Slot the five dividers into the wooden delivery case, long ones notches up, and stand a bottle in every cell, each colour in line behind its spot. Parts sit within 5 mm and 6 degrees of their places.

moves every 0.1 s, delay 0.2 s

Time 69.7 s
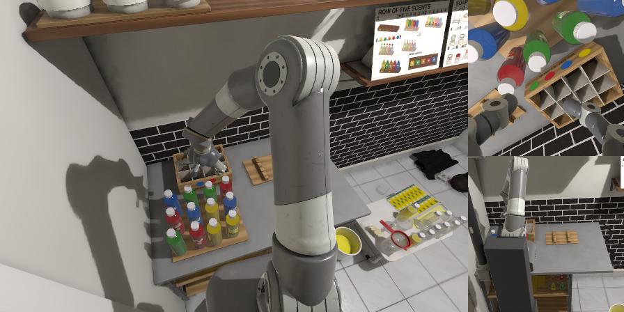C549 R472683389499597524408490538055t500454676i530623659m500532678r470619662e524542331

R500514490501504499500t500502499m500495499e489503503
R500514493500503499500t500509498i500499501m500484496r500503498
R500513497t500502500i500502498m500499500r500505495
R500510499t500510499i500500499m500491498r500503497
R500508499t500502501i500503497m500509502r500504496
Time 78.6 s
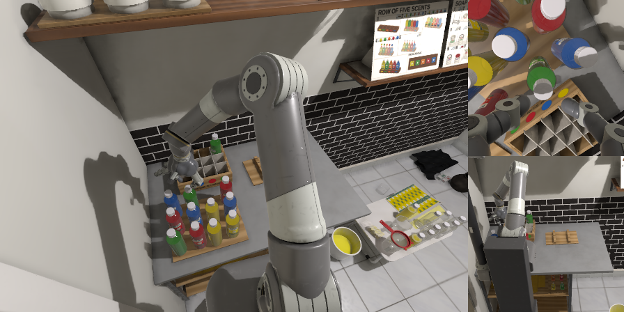C549 R450692380491600504409491539040t500467676i530624657m500531678r470622660e519555343

hold
hold
hold
R500500501
hold
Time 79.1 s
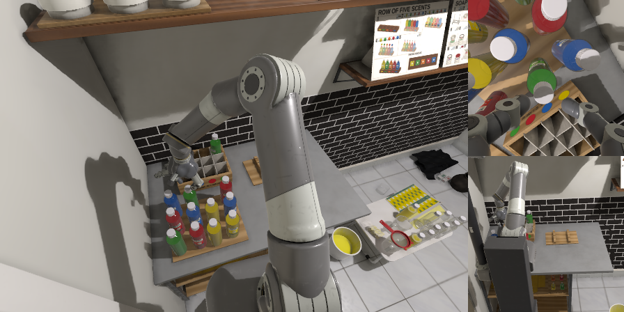C549 R450693379491600504408490539040t500467676i530624657m500531678r470622660e519555343

R501500501500501500500
hold
hold
hold
R500509499
R500518499t500504500m500497500r500503497
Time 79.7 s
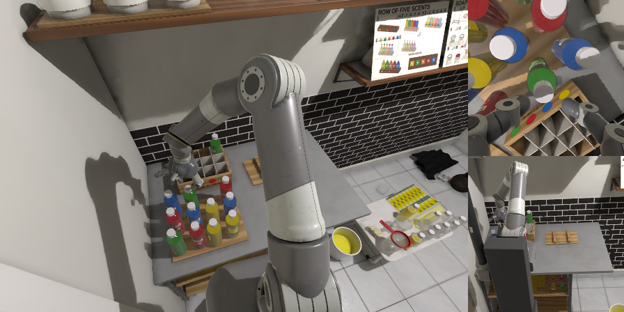C549 R450693380491600504409490540040t500467676i530624657m500531678r470622660e519555344

R500522500t500505500m500496500e495513510
R499519501m500496500e496512509
R500511500t500505500m500496500
Rt500501500m500496500
Rt500499500m500496500
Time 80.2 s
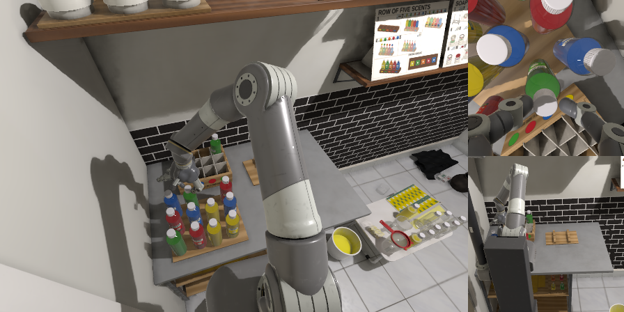C549 R450703379491600503409491540032t500472676i530624657m500527678r470621660e516561347

Rm500496500
Rt500505498i500499501m500494498r500503497
Rt500512497i500495505m500485495r500499500
Rt500513496i500493506m500484494r500495504
Ri500493506r500493505
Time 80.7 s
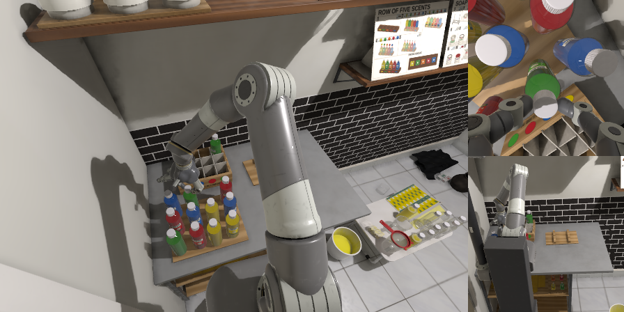C549 R450703379491600504409490540028t500472676i530624657m500523678r470620661e516561347

Rt500512497i500492506m500483494r500494504
R500498500t500512496i500492506m500482493r500496503
R500492500t500513496i500492506m500481493
R500483501t500514495i500492505m500479492r500502499
R502473504t500517494i500492505m500475490
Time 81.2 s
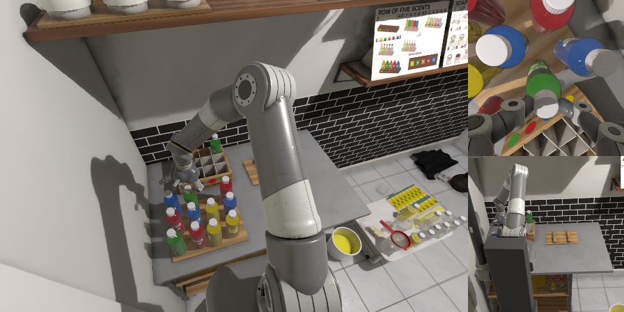C549 R450702379491600504409491540025t500474675i530612667m500523677r470607671e517560347

R505465509t500519493i500493504m500472488
R509463520t500521492i500492504m500469486
R513465529t500524491m500466484
R517470536t500524490i500494503m500465483
R518475540i500494503
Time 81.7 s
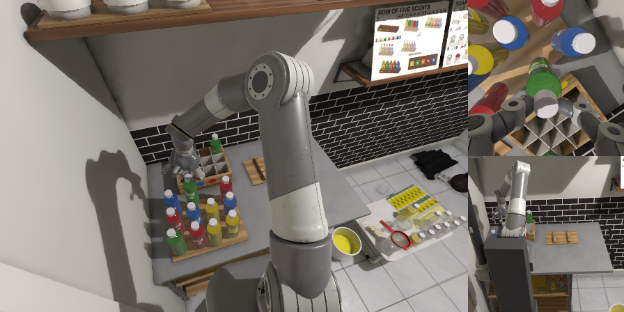C549 R454684388491600504409490540024t500475675i530601674m500522677r470608670e525554343

R519479542
R519482543
R520484543
R520486544e509516512
R520488544
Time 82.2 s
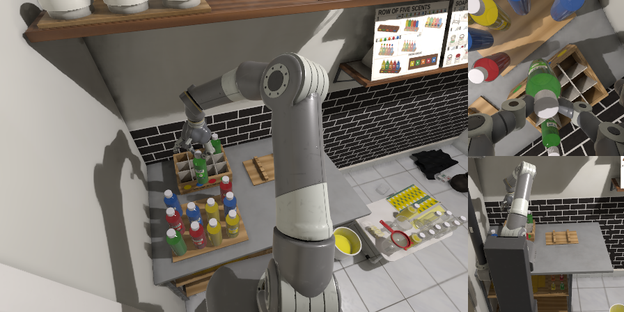C549 R464673411491600503409491540024t500475675i530595676m500522677r470608670e531557346

R520489545
R520492545
R520496544
R519505540
R515513533
